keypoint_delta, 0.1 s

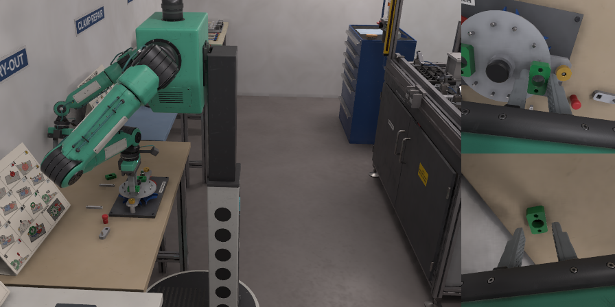R -770 968 2018, -7 94 -34, 98 0 -20, 38. L -360 909 1616, 1 100 0, -6 0 -100, 25. Base. Camera 1009, 0 43 90, 100 -1 0

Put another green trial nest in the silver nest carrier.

R500504500 L500502500501499526499499476 B500500500
